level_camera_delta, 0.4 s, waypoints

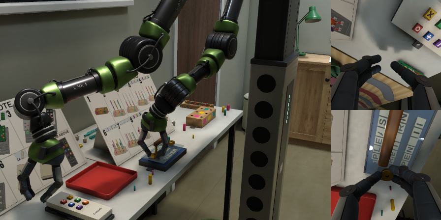R -36 554 1190, 0 100 0, 99 0 -14, 15, tips 0 -16 144, 12 14 146, -12 18 147. L -326 511 838, -22 94 -27, 98 21 -6, 18, tips 0 18 146, 12 -17 147, -12 -16 146. Base. Camera 604, 0 31 95, 100 -1 0

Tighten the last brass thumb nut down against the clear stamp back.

R500499499500540501485t500525487i500481491m500477490 L500500500500500500501t500499499i500500500m500500500
